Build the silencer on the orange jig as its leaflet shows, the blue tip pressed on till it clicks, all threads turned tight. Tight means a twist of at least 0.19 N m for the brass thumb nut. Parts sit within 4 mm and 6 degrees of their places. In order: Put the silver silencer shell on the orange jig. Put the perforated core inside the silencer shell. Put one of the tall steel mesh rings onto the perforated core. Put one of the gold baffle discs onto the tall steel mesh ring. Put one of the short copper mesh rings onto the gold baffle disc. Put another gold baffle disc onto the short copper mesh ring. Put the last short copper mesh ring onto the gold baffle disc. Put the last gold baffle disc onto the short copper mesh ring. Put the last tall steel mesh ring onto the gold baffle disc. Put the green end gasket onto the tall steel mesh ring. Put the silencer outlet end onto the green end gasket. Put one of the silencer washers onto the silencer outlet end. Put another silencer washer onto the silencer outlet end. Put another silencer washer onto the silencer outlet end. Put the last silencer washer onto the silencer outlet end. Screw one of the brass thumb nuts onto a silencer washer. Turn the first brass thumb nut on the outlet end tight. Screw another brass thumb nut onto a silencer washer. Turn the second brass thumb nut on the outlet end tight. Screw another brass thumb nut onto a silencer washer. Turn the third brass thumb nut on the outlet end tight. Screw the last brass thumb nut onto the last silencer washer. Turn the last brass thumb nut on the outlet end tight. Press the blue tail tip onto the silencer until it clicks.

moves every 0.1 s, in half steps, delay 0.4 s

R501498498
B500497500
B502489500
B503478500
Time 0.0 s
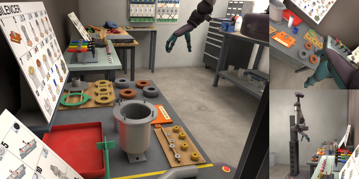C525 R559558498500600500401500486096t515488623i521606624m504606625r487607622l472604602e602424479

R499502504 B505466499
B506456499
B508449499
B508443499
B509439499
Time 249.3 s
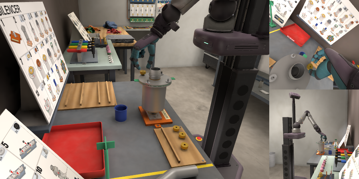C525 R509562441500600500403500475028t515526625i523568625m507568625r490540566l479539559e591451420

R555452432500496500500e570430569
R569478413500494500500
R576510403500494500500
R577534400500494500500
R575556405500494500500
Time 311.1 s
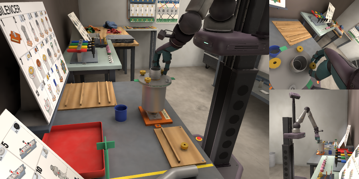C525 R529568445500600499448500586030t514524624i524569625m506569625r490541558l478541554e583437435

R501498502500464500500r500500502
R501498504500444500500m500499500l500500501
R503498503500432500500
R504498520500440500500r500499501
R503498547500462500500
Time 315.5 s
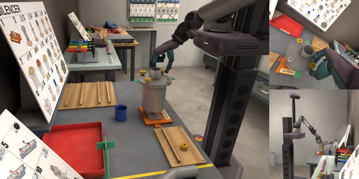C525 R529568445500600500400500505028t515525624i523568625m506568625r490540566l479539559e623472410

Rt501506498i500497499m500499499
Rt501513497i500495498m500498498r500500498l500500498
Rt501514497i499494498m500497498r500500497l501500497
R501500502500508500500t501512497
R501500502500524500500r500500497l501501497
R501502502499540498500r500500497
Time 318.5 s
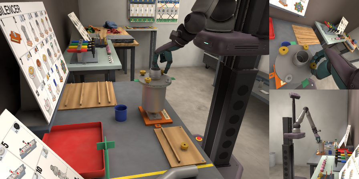C525 R529568444500600499424500564016t508531623i524560625m505562625r490543556l478542551e590436435

R501498504
Rt518533486i497484494
hold
hold
R499500498500514500500t516533486i495482493m499489495
R499500498500526500500
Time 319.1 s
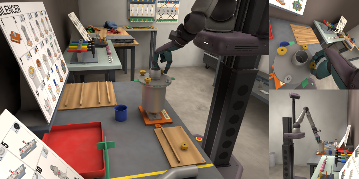C525 R530568445500600499425500566015t511530624i524562625m506560624r490543556l478542551e589436435

R498500499500526500500
hold
Rt517533485m501491496
hold
R497500497t514530486i498478491m500498499
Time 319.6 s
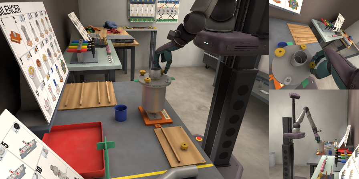C525 R530568445500600500430500572015t512531624i523563626m505558624r490543556l478542551e588436435

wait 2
Rt507515495i500488497m500499500
R495496497t500499500i500499500m501500500
R495488497t500498500i500501500m501501500
R497478497
R499468496
R499466496
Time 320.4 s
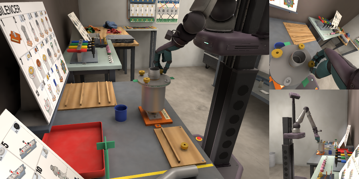C525 R530568445500600500433500575012t515533624i522565626m505554622r490543556l478542551e587436435

R499474498t501502500i500499500
Rt501501500i501497500m500502501r500498502l500499501
Rm500505502r500499504l501498505
Ri501498499m500505502r500497505l500499503
Rt500500501m500504502r500499506l501498504
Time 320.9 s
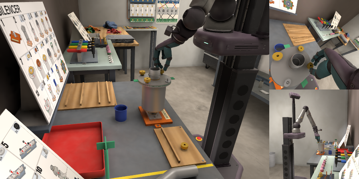C525 R529564445500600500434500575016t514530624i522566626m506556622r490543556l478542551e588433439

Rl501498503
Ri501500500r500501503
Rt500494500i501505500m500507500r500500502l500500502
Rr500500502
hold
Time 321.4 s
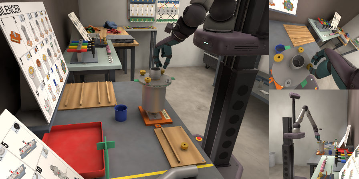C525 R529562445500600500434500575016t515531624i523563625m506561624r490540562l478540555e588432441

Rl500500501
hold
hold
hold
R502500501500496500500
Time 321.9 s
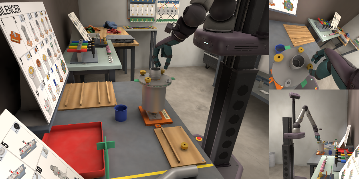C525 R529562445500600500434500575028t515526625i524568625m506568625r490540566l479539559e588432441

R502502501500492500500e499500502
R502512501500488500500e498506492
R502522501500488500500
R502530501500490500500
R502530501
R501522504
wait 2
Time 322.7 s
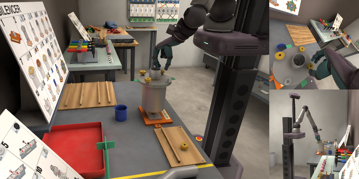C525 R530564445500600500430500571028t515525624i524568625m506568625r490540566l479539559e588433440

hold
hold
hold
hold
hold
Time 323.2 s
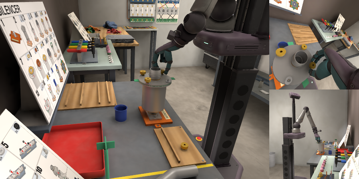C525 R530568445500600500428500569028t515525624i524568625m506568625r490540566l479539559e587436436

hold
Rt500506500i500496500m500496500
hold
Ri500495500m500496500
Rt500500499i500495500m500495500
Ri499500500
Rm500498500
Rt501514497i499494498m500497498r500500499l500501499
Rt502524493i499489497m499492496r500500497l501500497
R501498502498506501500l501501497
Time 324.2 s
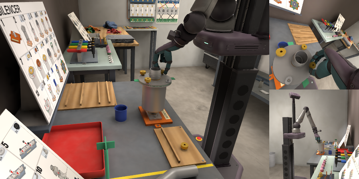C525 R530568445500600500428500569021t515527625i524563626m506563625r490540566l479539559e587436436

R501498502500520500500t502523492i498489496m500491496r500500497
R501498502500530500500t502523492i498488496m500491496r500500497l501501498
R501498502500538500500t503526490i498487495m500489495l500500498
R501498502500540500500t505528490r500500497l500500498
R501498502500540500500i497487496r500500497l500500498
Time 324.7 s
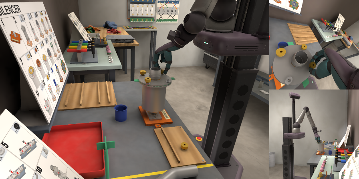C525 R530568445500600500429500570018t515530624i524563625m506562625r490540563l479539556e587436436

R501498502500534500500t507524491i497489496m499489495l500501498
Rt509527490i497488496m499487495r500501497l500501498
R503498503t510530488i497486495m499485493
Rt512531487l500501499
Rr499501499l500501499
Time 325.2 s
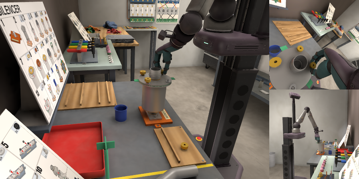C525 R529568444500600500450500587017t511531624i524561625m506563625r491540559l479540553e583437435

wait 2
R503498503500514500500t513531487i497485494m499484493r500502499
R503498503500526500500
R503498503500536500500
R503498503500538500500t515531486
R501498502498528501500
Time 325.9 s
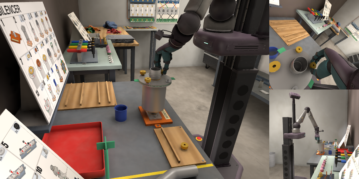C525 R529568444500600500456500590016t510531624i524561625m506563625r490542556l478542551e582438435

Ri497483493m500488494
hold
hold
Rt516531486
hold
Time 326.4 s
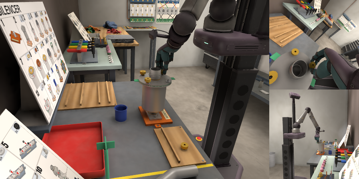C525 R530568445500600500476500597015t510531623i524562625m505560624r490543556l478542551e579439434

hold
Rt509516495i498491497m500494497
Rt499500500i500499500m500499500
Rt500498500i500502500m500502500
Rt501496500i500504500m500504500
Rt503495500i500506500m500506500r500499502l500499501
Rt505496500i499505500m500506500r500496504l501497503
Ri499502500r500499505l500499504
Rt503500501m500501501r500499503l500499503
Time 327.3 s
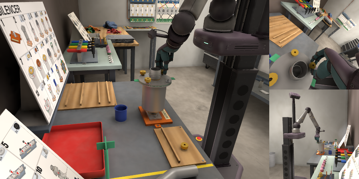C525 R530568445499600500477500597019t509529624i525564625m506562625r490543556l478542551e579439435

Rr500501504l500501504
Rr500500504l501499504
R501500504500480500500l501499504
R501500504500446500500r500500502e523486506
R501498504500416500500
